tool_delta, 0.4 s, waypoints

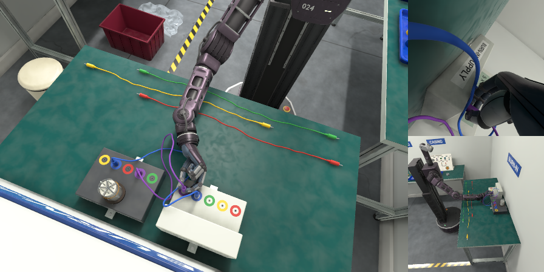R -15 642 159, -45 12 -89, 89 -5 -46, 7, tips 12 30 105, 20 49 105, 6 50 105, -8 36 47, -18 35 43. Base. Camera 713, 5 90 44, 100 -6 0

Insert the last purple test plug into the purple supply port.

R505498500500502498493t506523490i497489496m499489495r500500500l500500500 B500500500
